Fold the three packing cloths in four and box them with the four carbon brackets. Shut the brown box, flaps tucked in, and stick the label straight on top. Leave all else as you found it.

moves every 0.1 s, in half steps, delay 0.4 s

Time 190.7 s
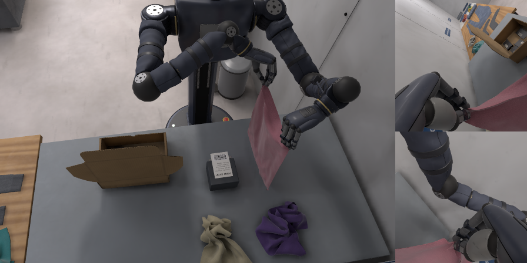C561 R566696411524584451597478509000t513541624i521550626m502548625r488547622l472549609e465682392 L575695352484591461595525518000t516461625i521449626m503454625r487453622l472451609e617714423

hold
hold
hold
hold
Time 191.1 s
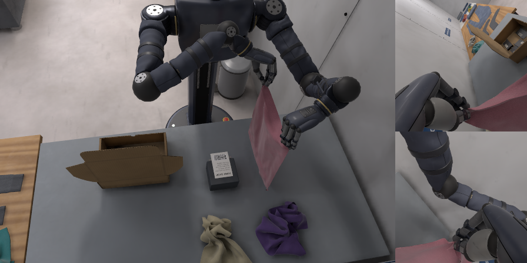C561 R566696411524584451597478509000t513541624i521550626m502548625r488547622l472549609e465682392 L575695352484591461595525518000t516461625i521449626m503454625r487453622l472451609e617714423

hold
R503506504501500498500 L504506502501500498500
R505512507504498497500 L507514504504500497500
R508522511505498498500 L510522507506498496500
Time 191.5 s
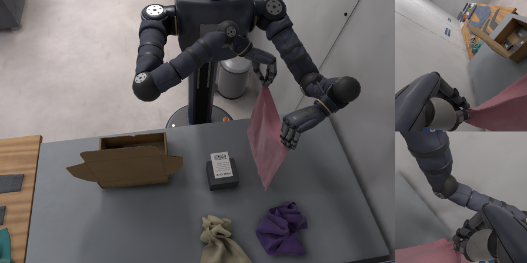C561 R566696411524584451597478509000t513541624i521550626m502548625r488547622l472549609e465682392 L575695352484591461595525518000t516461625i521449626m503454625r487453622l472451609e617714423

R514528513508498497500 L513528509506498496500
R522530515510498494500 L522532509507498495500
R530530517508496493500 L531532510509498495500
R535528515508496493500 L537530511509498495500
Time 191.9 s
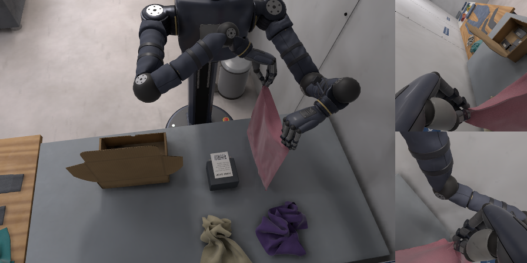C561 R566697412525584452597477510000t513541624i521550626m502548625r488547622l472549609e465683392 L575697352485591462595523518000t516461625i521449626m503454625r487453622l472451609e618714423

R539526512506496492500 L539526510507498495500
R541526511506496492500 L540524509507498495500
R540526509505498494500e527524504 L540526509506498496500
R539528508504498495500e526524506 L539528508504498497500
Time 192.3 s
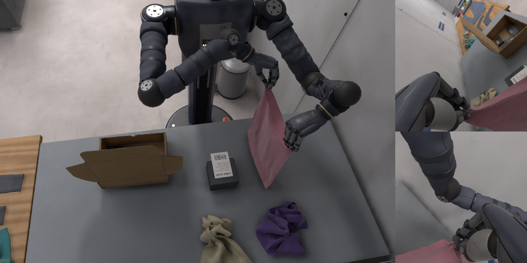C561 R572704416529586458596472510000t513541624i521550626m502548625r488547622l472549609e468690392 L581704354489594468596519522000t516461625i521449626m503454625r487453622l472451609e620717426

R536532509505498494500e523526507 L539530508504498497500
R534532508509498491500e516536508 L537530507508500493500
R533534505514498489500 L533534505513500491500
R532532502513498491500 L532532502512498493500
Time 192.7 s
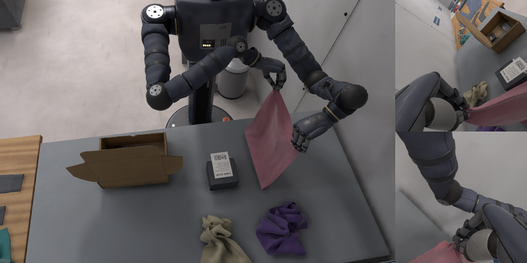C561 R580709418534586462594468511000t513541624i521550626m502548625r488547622l472549609e474696393 L589709356492596472596515524000t516461625i521449626m503454625r487453622l472451609e624718429

R532536502511498492500 L531536504510498494500
R532536507510498494500 L535536506507500495500
R534536508510500494500 L535534506507500495500
R533536505508500493500 L533534505507498495500
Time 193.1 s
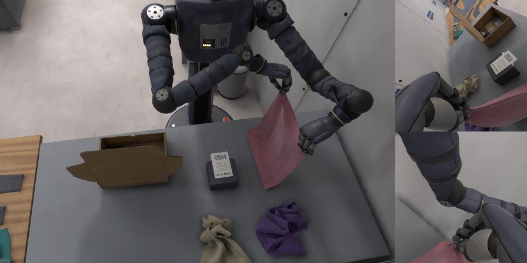C561 R589717419540587470592461509000t513541624i521550626m502548625r488547622l472549609e478703394 L598717358497598478596509525000t516461625i521449626m503454625r487453622l472451609e627719432

R533536505508500493500 L533536505507498495500
R531534504510498494500e515516510 L533536505507500495500
R531536504510498494500e513500504 L533534505507500495500
R533536505508500493500e514496503 L533534505507498495500
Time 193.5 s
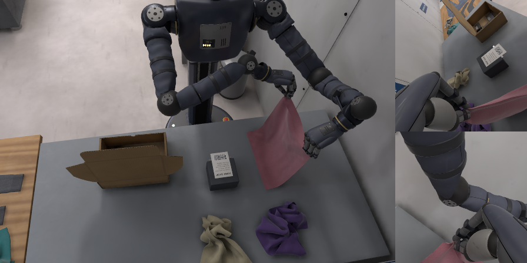C561 R596724421544587477590456507000t513541624i521550626m502548625r488547622l472549609e481712397 L605724359501599484596504526000t516461625i521449626m503454625r487453622l472451609e629719434

R532536507510500494500e517502506 L533534505507498495500
R533534505509498495500e517514511 L533534505507500495500
R533536505509498495500e519526516 L533536505507500495500
R531536504510500494500e519534520 L531536504509498495500
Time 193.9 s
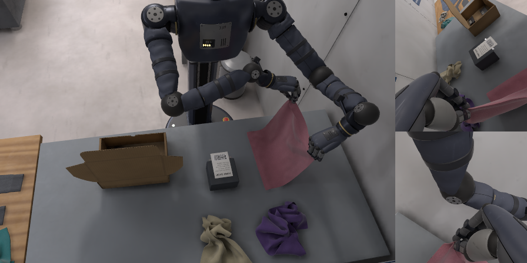C561 R603732422548586483588452505000t513541624i521550626m502548625r488547622l472549609e484716399 L612732360504599489596499527000t516461625i521449626m503454625r487453622l472451609e631720436

R531536504508500493500 L531534504509498495500
R533536505508498493500 L533534505507500495500
R532536507510498494500 L532534507507500495500
R529530505507500495500 L529532505507498495500
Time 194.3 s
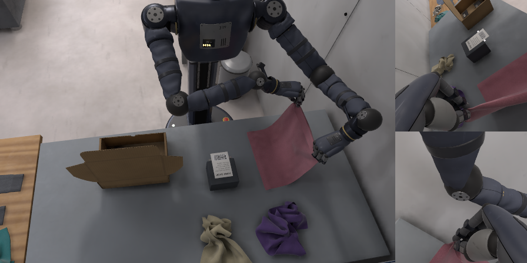C561 R610740423551585489586449502000t513541624i521550626m502548625r488547622l472549609e488718401 L620740361508600495596493527000t516461625i521449626m503454625r487453622l472451609e632720438

R525526503507500495500 L525526503504498495500
R519520503 L519520503504500497500
R513514502504500497500 L514514503
R505508503 L506506501501500498500
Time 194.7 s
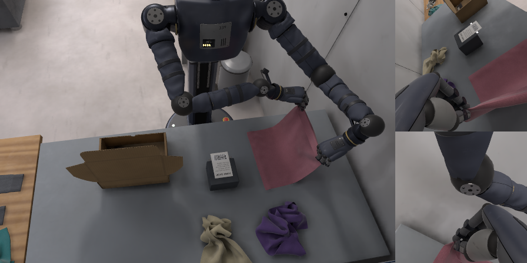C561 R618747424555583495583445499000t513541624i521550626m502548625r488547622l472549609e493725406 L627747363511599501596489527000t516461625i521449626m503454625r487453622l472451609e633720438

hold
hold
hold
hold
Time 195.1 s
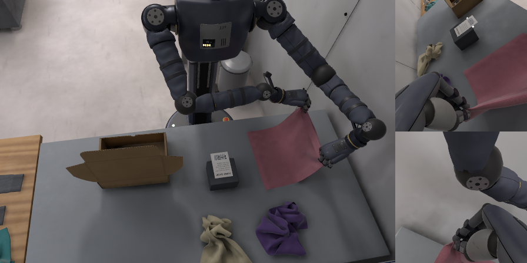C561 R622751425557582498582443498000t513541624i521550626m502548625r488547622l472549609e496728409 L631751363513599503595487527000t516461625i521449626m503454625r487453622l472451609e633719438

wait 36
R495502497501500503500 L494504499
R488508497 L489508499
R482514496501500507500 L482514496501500503500
R476518495500500509500 L477518493
R469522490499500511500 L470524492499500502500
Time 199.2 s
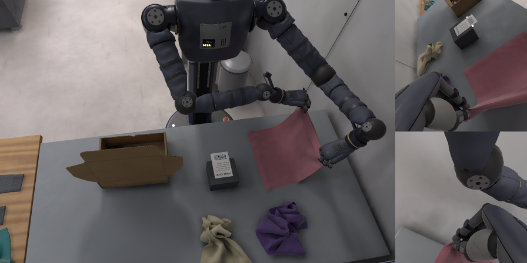C561 R621752425557582498582443498000t513541624i521550626m502548625r488547622l472549609e496728410 L631751363514599503595486528000t516461625i521449626m503454625r487453622l472451609e633719438

R465526490501500512500 L466526492499500502500
R465524490500500513500 L466526492498500504500
R465526490500500513500 L467528490498500504500
R466526492500500513500e478502494 L467528490498500504500
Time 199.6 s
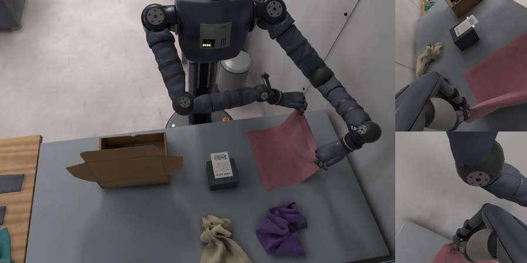C561 R617755424553585498585447497000t513541624i521550626m502548625r488547622l472549609e493727408 L627755362512599504595487527000t516461625i521449626m503454625r487453622l472451609e632721438

R464526491502500514500e478506496 L467528490
R464526491502500514500e479506497 L468528493499500502500
R465526490500500513500e479508498 L466528492498500504500
R467528490500500513500e481504497 L469528491498500504500
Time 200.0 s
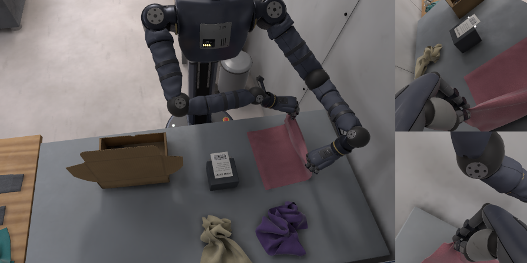C561 R609761422545590498589455497000t513541624i521550626m502548626r488547622l472549609e489725405 L619761360510599503596490528000t516461625i521449626m503454625r487453622l472451609e629725438

R467528490500500513500 L469528491
R469528491500500513500 L469530491498500504500
R467530490500500513500 L469530491
R469530491502500514500i498479490 L470530492498500504500
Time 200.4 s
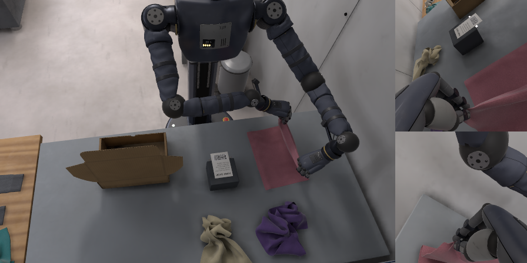C561 R603766420537593499593463497000t513541624i521550626m502548626r488547622l472549609e484727404 L613766358508600502596491528000t516461625i521449626m503454625r487453622l472451609e626728437

R469530491502500514500 L470530492
R469532491499500515500 L470532492498500504500
R469532491499500515500 L470532492
R469530491500500513500m503489494 L473532491499500502500
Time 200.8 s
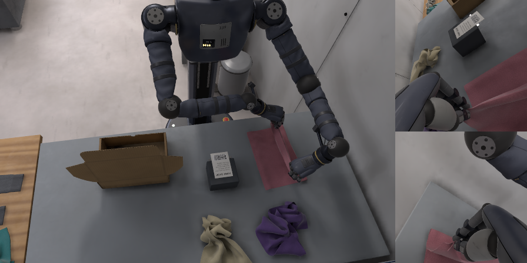C561 R594773418526597499596474497000t513541624i521551626m502548626r488547622l472549609e480726403 L606773356506600501596494528000t516461625i521449626m503454625r487453622l472451609e622731436

R469530490500500513500 L470530492499500502500
R469530490500500513500 L470532492498500504500
R470532492502500514500 L470532492498500504500
R472528493500500513500 L475528492
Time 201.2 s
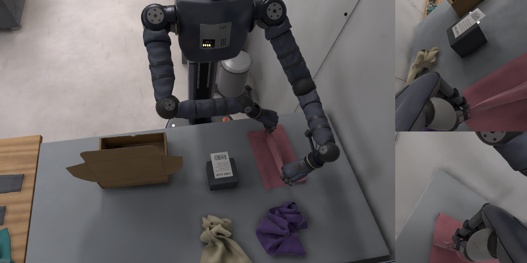C561 R587780416516599499599484497000t513542624i522550626m502549626r488547622l472549609e478724402 L599780355504600501596496528000t516461625i521449626m503454625r487453622l472451609e618734435

R477524493499500511500 L478524494499500502500
R483518494500500509500 L484518497
R488514497 L487512498499500502500
R494506499501500503500 L494506499
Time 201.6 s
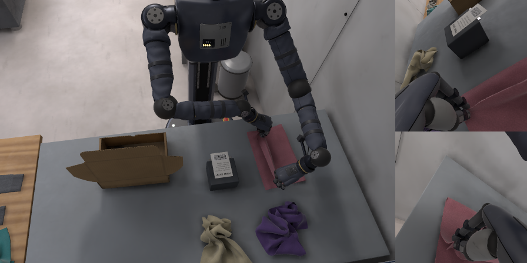C561 R581787414506600500600494497000t514542624i522550626m505549626r488547622l472549609e476723401 L593787353502600500596498528000t516461625i521449626m503454625r487453622l472451609e614736434

L498502499
hold
hold
hold
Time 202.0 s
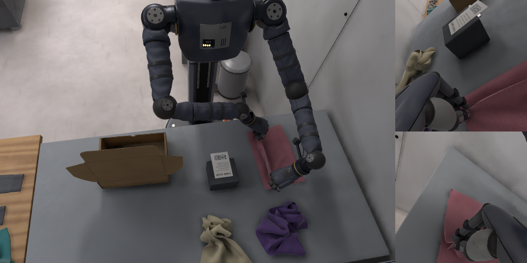C561 R577790413501600500600499497000t514542624i522550626m505549626r488547622l472549609e476723401 L590790352501600500596499528000t516461625i521449626m503454625r487453622l472451609e611737433

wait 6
R500490500498500499500e500490496 L499490502
R499478502497500496500 L497478501
R499466502495498496500 L497466501
R498456504494498495500 L496454503498500499500
R499444502493500492500 L495442502
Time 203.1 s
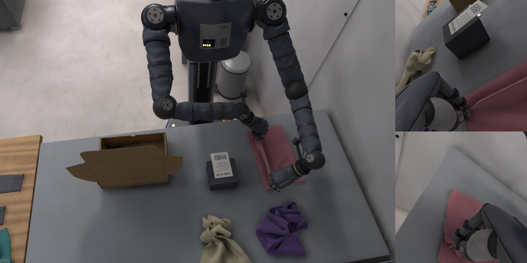C561 R577790413500600500600500496000t514542624i522550626m505549626r488547622l472549609e476723401 L590790352500600499596500528000t516461625i521449626m503454625r487453622l472451609e611737433

R498438504493500492500 L495438502496500500500
R498434504493500492500 L496434500
R498434504493500492500 L495434502498500499500
R498434504493498492500e488470488 L495432502498500499500
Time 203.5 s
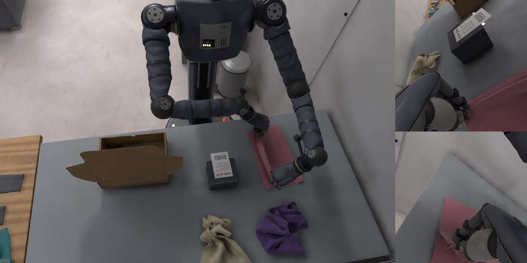C561 R577782413504600496600496498000t514542624i522550626m505549626r488547622l472549609e474720399 L589782352501600498596500528000t516461625i521449626m503454625r487453622l472451609e613736434

R497434505493498492500e490468488 L495434502496500498500
R498434504493500492500e491474491 L495434502
R498434504493500492500e491474491 L495434502498500499500
R496436503493498492500e491472491 L493434501496500500500
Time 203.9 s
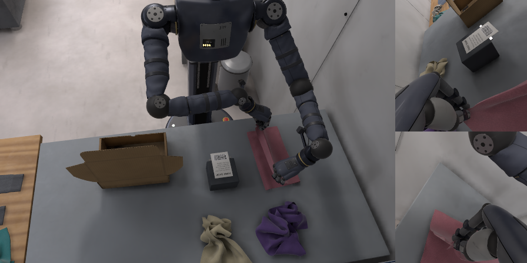C561 R577768414510599491599490498000t514542624i522550626m505549626r488547622l472549609e471716397 L588768352501600496596500528000t515461625i521449626m503454625r487453622l472451609e615735434

R494436504493498492500e487472491 L491434500
R489436504492500494500e488470492 L487434500495502502500
R486436502489500495500e488464492 L482434500492502503500
R480438499488500497500 L479438501491502505500
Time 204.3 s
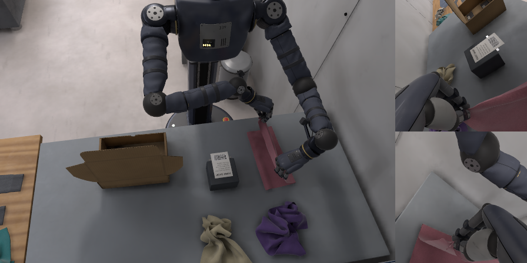C561 R577754414516598485599484499000t514542624i522550626m505549626r488547622l472549609e469710395 L587754353502600494596500528000t515461625i521449626m503454625r487453622l472451609e617731433

R478440500487498498500 L478438500490502506500
R475440501487498498500 L473440500488502505500
R476440499487500498500 L474440498488502505500
R476440499487500500500 L474440498489502508500
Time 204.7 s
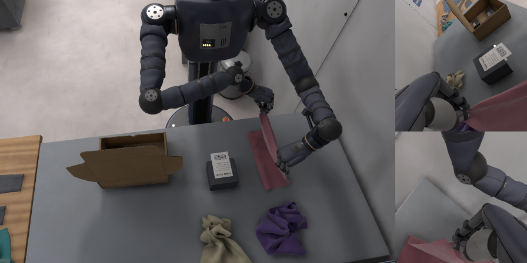C561 R574740414521595479598479501000t514542624i522550626m505549626r488547622l472549609e466703394 L584740352501599489596502527000t516461625i521449626m503454625r487453622l472451609e618727431

R475440501488500501500 L473440500489502508500
R475440501489498499500 L473438500488502505500
R474440498487498498500 L476438499488502505500
R474440498487500498500e479448503 L474440498490502506500
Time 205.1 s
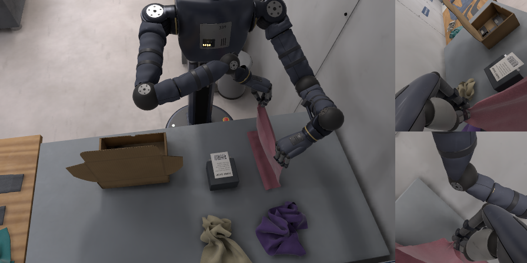C561 R569727414522593470597478504000t514542624i522550626m505549626r488547622l472549609e463695392 L579727352496598481596509525000t516461625i521449626m503454625r487453622l472451609e617725428

R473438500489500499500e479446506 L474440498490502506500
R475440501489500499500 L474440498488502505500
R476442499487500498500 L476440499488502505500
R479446498489500499500 L476446499490502506500
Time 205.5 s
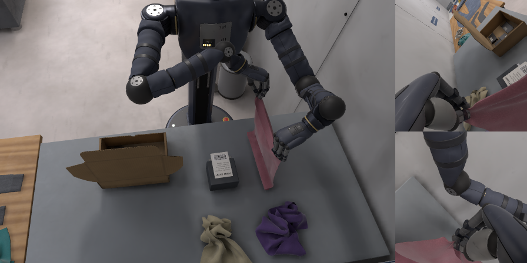C561 R564714413523590462597478506000t514542624i522550626m505549626r488547622l472549609e459686392 L573714352491596473596515523000t516461625i521449626m503454625r487453622l472451609e616721425

R480452499491498500500 L479454501491502505500
R484464501494498499500 L485466499494500504500
R491476500494500499500 L491476500495500502500
R496488500 L496488500
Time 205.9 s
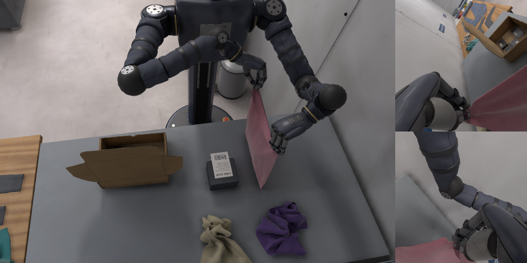C561 R559702413524586455597477508000t514542624i522550626m505549626r488547622l472549609e454676393 L568701351487593466596521520000t516461625i521449626m503454625r487453622l472451609e613717422

L498494499499500502500
L500500500
hold
hold
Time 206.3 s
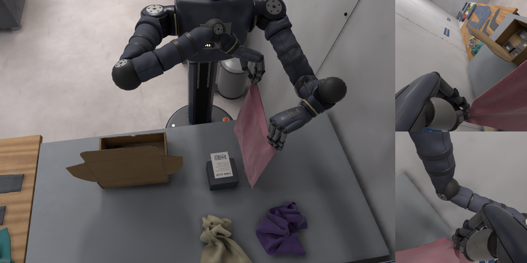C561 R556695413524583451597478510000t514542624i522550626m505549626r488547622l472549609e451671395 L565695351485591461595524518000t516461625i521449626m503454625r487453622l472451609e612714420

hold
hold
hold
hold
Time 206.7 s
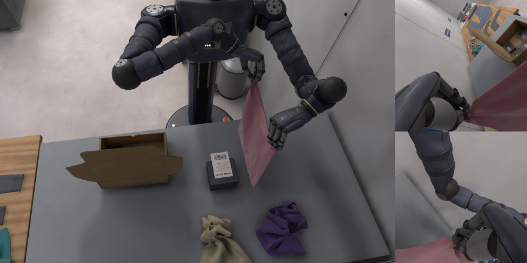C561 R556695413524584451597478510000t514542624i522550626m505549626r488547622l472549609e451671395 L564695351484591462595525518000t516461625i521449626m503454625r487453622l472451609e612714420

hold
hold
hold
hold
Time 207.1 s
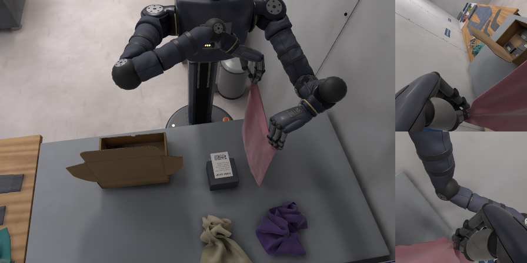C561 R556695413524584451597478510000t514542624i522550626m505549626r488547622l472549609e451671395 L565695351484591462595525518000t516461625i521449626m503454625r487453622l472451609e612714420

hold
hold
hold
hold
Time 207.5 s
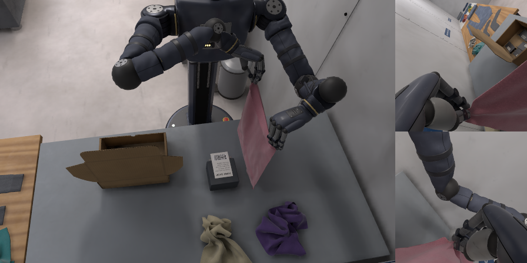C561 R556695413524584451597478510000t514542624i522550626m505549626r488547622l472549609e451671395 L564695351484591462595525518000t516461625i521449626m503454625r487453622l472451609e612714420

hold
hold
hold
hold
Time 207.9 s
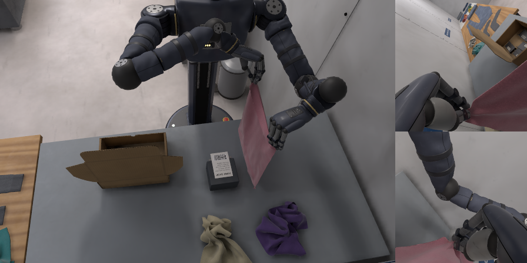C561 R556695413524584451597478510000t514542624i522550626m505549626r488547622l472549609e451671395 L565695351484591462595525518000t516461625i521449626m503454625r487453622l472451609e612714420

hold
hold
hold
hold
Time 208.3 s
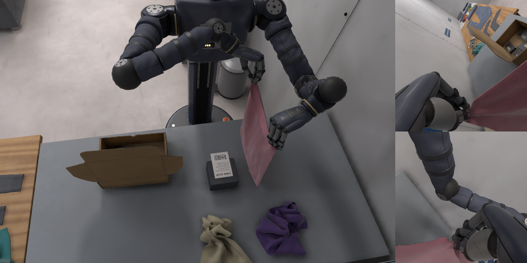C561 R556695413524584451597478510000t514542624i522550626m505549626r488547622l472549609e451671395 L565695351484591462595525518000t516461625i521449626m503454625r487453622l472451609e612714420

hold
hold
hold
hold
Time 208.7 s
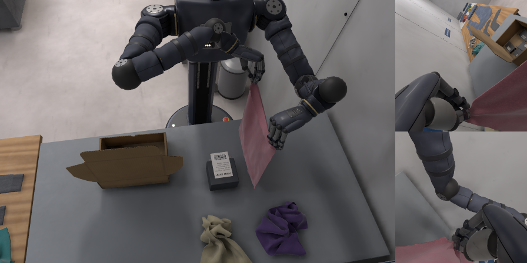C561 R556695413524584451597478510000t514542624i522550626m505549626r488547622l472549609e451671395 L564695351484591462595525518000t516461625i521449626m503454625r487453622l472451609e612714420

hold
hold
hold
hold
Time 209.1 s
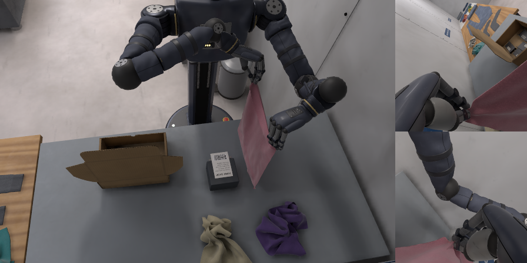C561 R556695413524584451597478510000t514542624i522550626m505549626r488547622l472549609e451671395 L564695351484591462595525518000t516461625i521449626m503454625r487453622l472451609e612714420

hold
hold
hold
hold
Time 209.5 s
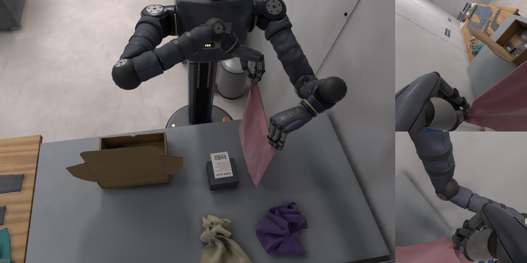C561 R556695413524584451597478510000t514542624i522550626m505549626r488547622l472549609e451671395 L564695351484591462595525518000t516461625i521449626m503454625r487453622l472451609e612714420

hold
hold
hold
hold
